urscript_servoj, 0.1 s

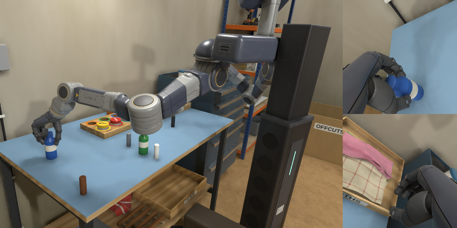R joints 32 55 -49 95 32 -84 17, 594 -157 168, 14 -1 -99, 96 23 13, 24, tips 15 27 124, 21 66 125, 4 66 125, -12 67 122, -27 69 109. L joints 96 74 -83 69 62 -54 18, 400 686 70, 0 0 -100, -74 -68 0, 32, tips 15 -23 124, 24 -70 125, 6 -70 125, -10 -40 63, -21 -40 56. Torso joints 536. Base. Camera -520 827 501, 75 -57 -33, -59 -81 7
servoj([0.5575, 0.9605, -0.8564, 1.6518, 0.5650, -1.4619, 0.2949]) # right
rq_move(192) # right
set_thumb([0.015, 0.027, 0.124]) # right
set_index([0.021, 0.066, 0.125]) # right
set_middle([0.004, 0.066, 0.125]) # right
set_ring([-0.012, 0.067, 0.122]) # right
set_little([-0.027, 0.069, 0.109]) # right
servoj([1.6783, 1.2887, -1.4535, 1.2059, 1.0783, -0.9490, 0.3154]) # left
rq_move(169) # left
set_thumb([0.015, -0.023, 0.124]) # left
set_index([0.024, -0.070, 0.125]) # left
set_middle([0.006, -0.070, 0.125]) # left
set_ring([-0.010, -0.040, 0.063]) # left
set_little([-0.021, -0.040, 0.056]) # left
set_torso([0.536])
set_base([0.000, 0.000, 0.0000])

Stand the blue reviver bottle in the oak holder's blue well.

rq_move(191) # right
servoj([1.6763, 1.2931, -1.4502, 1.2089, 1.0791, -0.9549, 0.3191]) # left
rq_move(208) # left
set_thumb([0.016, -0.038, 0.120]) # left
set_index([0.023, -0.060, 0.123]) # left
set_middle([0.006, -0.061, 0.123]) # left
set_ring([-0.010, -0.040, 0.060]) # left
set_little([-0.021, -0.040, 0.054]) # left
